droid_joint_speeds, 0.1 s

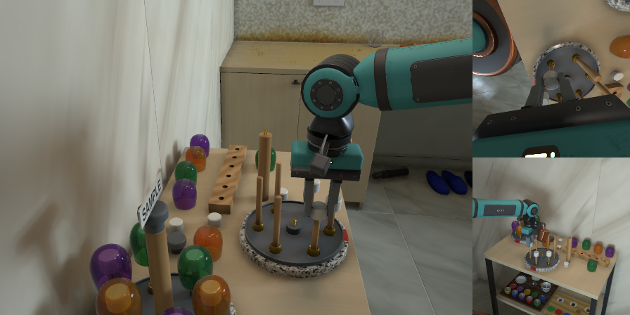R joints 25 -10 116 0 74 68, 498 -207 906, 0 0 -100, 100 -6 0, 29. Camera 621 371 1316, 4 -88 -47, -100 -4 0

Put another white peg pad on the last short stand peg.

[0.00, 0.01, 0.06, 0.00, -0.07, 0.00, 0.79]
